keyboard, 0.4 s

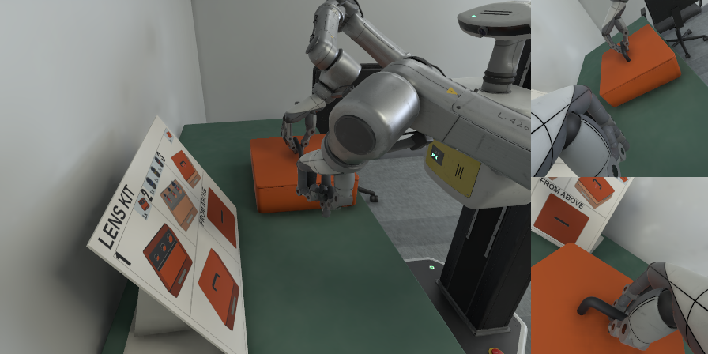R 80 372 820, -2 100 -7, -100 -3 -7, 0, tips 18 45 133, 24 59 134, 6 54 135, -12 63 130. L 93 328 457, 0 100 0, 35 0 -94, 0, tips 23 -48 87, 19 -51 134, 6 -47 81, -11 -44 72. Base. Camera 1300, -2 49 87, 100 3 0

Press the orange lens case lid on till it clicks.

R> f10 thumb 6 3 0
